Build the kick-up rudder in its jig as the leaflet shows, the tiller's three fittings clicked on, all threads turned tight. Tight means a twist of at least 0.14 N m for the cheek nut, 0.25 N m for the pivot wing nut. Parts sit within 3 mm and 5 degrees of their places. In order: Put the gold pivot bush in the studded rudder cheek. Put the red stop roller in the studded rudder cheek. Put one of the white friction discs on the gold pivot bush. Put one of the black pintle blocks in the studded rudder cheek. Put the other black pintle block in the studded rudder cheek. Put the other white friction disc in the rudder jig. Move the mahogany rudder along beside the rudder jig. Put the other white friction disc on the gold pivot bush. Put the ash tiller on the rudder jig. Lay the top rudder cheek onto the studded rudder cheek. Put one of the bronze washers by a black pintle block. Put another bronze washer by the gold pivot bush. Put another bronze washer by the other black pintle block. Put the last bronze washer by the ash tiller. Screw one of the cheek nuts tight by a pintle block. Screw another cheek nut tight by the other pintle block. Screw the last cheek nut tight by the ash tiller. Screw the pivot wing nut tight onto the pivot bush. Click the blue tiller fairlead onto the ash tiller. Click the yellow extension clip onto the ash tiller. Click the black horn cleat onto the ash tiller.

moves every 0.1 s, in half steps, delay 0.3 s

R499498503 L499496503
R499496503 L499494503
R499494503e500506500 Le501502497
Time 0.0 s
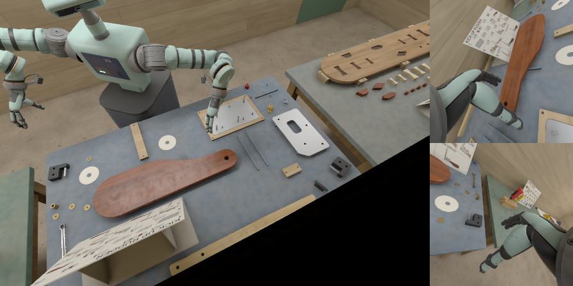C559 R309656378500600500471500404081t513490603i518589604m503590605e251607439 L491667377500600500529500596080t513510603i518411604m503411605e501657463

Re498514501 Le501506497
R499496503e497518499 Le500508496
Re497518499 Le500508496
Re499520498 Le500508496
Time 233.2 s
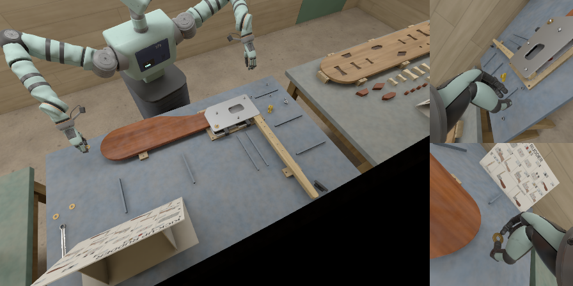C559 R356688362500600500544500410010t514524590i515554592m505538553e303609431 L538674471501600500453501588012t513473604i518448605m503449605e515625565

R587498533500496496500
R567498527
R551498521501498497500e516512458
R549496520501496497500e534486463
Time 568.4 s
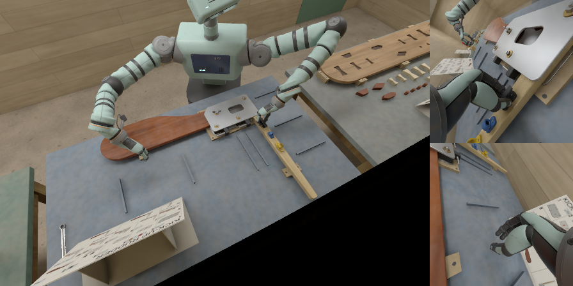C559 R418684346501600500587500451017t513524605i517554606m503555605e377659423 L551698398502599485595503532006t513473605i517455604m504454605e616617454

L502494504
hold
L500492504
hold
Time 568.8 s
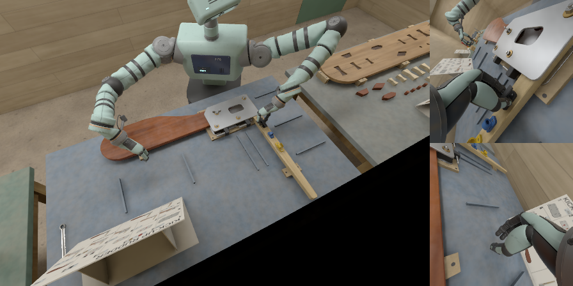C559 R418684346500600500587500451017t513524605i517554606m503555606e377659423 L551698398502599486595503532006t513472605i518454605m504454605e616617454

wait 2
L499496503t501484494i499510495m500505497
L499498503t500501500i500501500m500501500
Li500499500m500499500
L500498504500500500500t500501500i500498500m500498500
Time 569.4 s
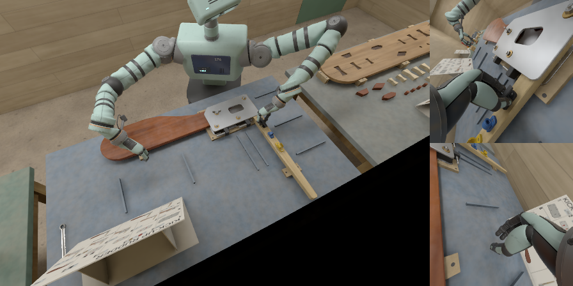C559 R418684346500600500587500451017t513524605i517554606m503555605e377659423 L551698398502599486595503531006t513472605i518454605m504454605e616616454

Lt500501500i500496500m500497500
L501496502t500502499i500496500m500497499
L501490502t500507499i500489500m500491500
L501480502t500507499i500490500m500491500
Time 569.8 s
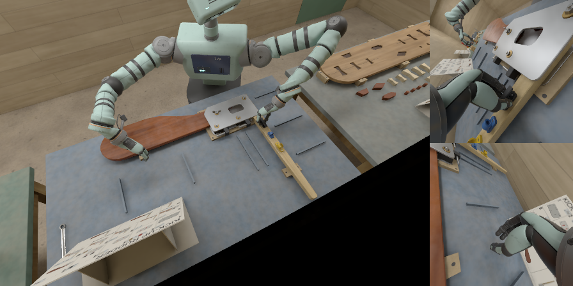C559 R418684346500600500587500451017t513524605i517554606m503555605e377659423 L551698398502599486595503531010t513475605i518453605m504452605e616616454

L501472502t500504500
L502466504m500496500
L500458504t500499500
L499458503
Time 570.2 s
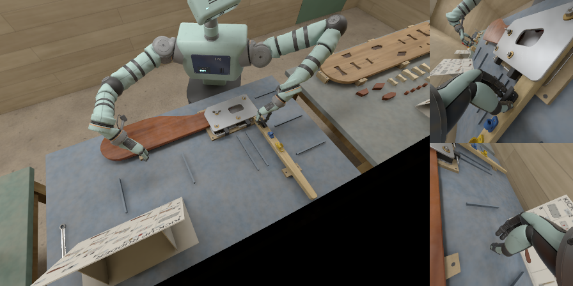C559 R418684346500600500587500451017t513524605i517554606m503555605e377659423 L551694398502599486595503531026t513481604i518442605m504443605e615614456

L501472502
hold
hold
L501498502
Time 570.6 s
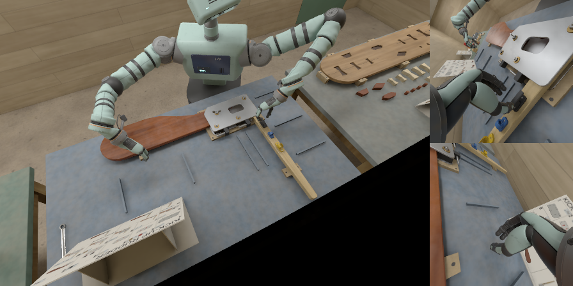C559 R418684346500600500587500451017t513524605i517554606m503555605e377659423 L551687398502599486595503531027t513480604i518441605m504441605e614611460

hold
hold
R482486528500510500500t500495500i500506500m500505500 L515480471503488501500t500506500i500494500m500494500
R466474555500520500500t500489500i500511500m500510500 L532462439503474501500t500512500i500488500m500488500
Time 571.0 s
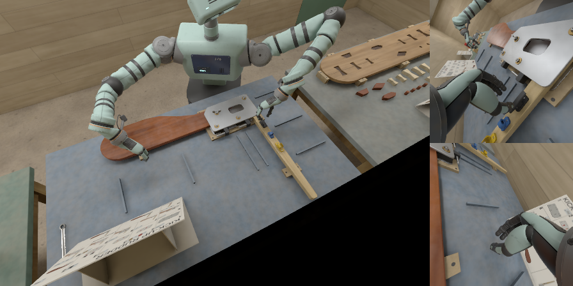C559 R418684346500600500587500451017t513524605i517554606m503555605e377659423 L551687398502599486595503531027t513480604i518441605m504441605e614611460

R456468568500526500500t500484500i500516500m500514500 L537452426503468501500t500512500i500488500m500488500
R452466573500528500500t500486500i500513500m500513500 L539450421504464500500e502510471
R453464574502528499500 L540450418505464502500e506520464
R453464574502528499500 L539452421503466503500e517542459
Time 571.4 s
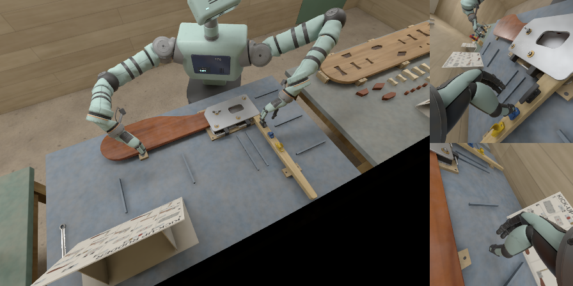C559 R412680355500600500580500440035t513516605i517564606m503563606e368656434 L557680387503599489589503546045t513489604i518431605m504432605e614612458

R454466572502528499500 L536460433501470502500
R456468568502526499500 L530468449500476500500
R464472560502522499500 L519480474500486500500
R472478546502516499500
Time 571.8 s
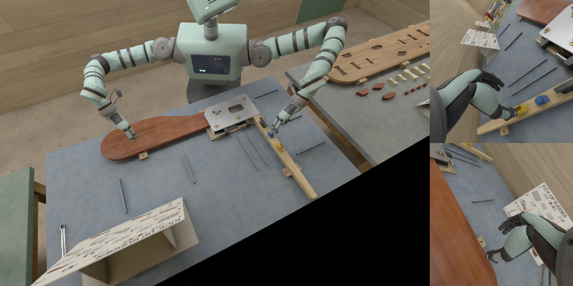C559 R401673371500600500565500424052t513507605i517571606m503572606e359645454 L565671370503600494575502567052t513493604i518428605m504428605e617620450

R483486525
R493494510500502500500 L499498503
hold
hold
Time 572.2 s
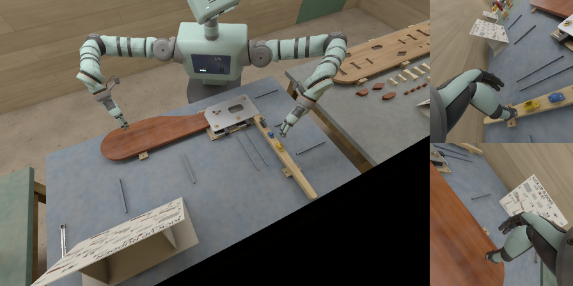C559 R395669380500600500556500417052t513507605i517571606m503572606e358635467 L567669366503600494570502571052t513493604i518428605m504428605e620629447

hold
hold
hold
hold
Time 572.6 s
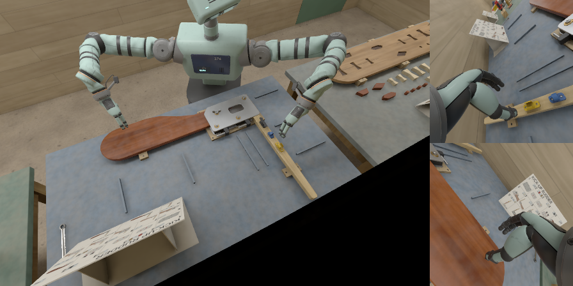C559 R395669380500600500556500417052t513507605i517571606m503572606e358634467 L567669366504600494570502571052t513493604i518428605m504428605e620629447

R499498503
hold
hold
hold
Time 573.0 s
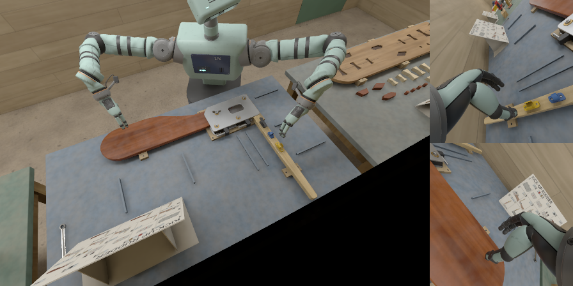C559 R395669380500600500556500417052t513507605i517571606m503572606e358634468 L567669366504600494570502571052t513493604i518428605m504428605e620629447

hold
hold
hold
hold
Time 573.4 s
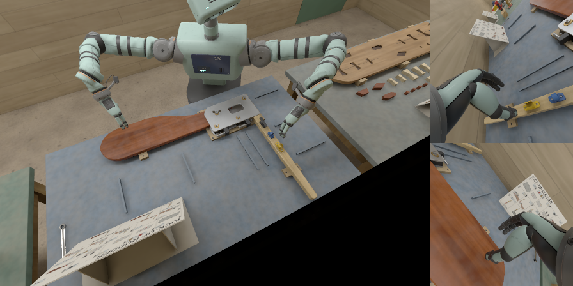C559 R395669380500600500556500417052t513507605i517571606m503572606e358634468 L567669366503600494570502571052t513493604i518428605m504428605e620629447

hold
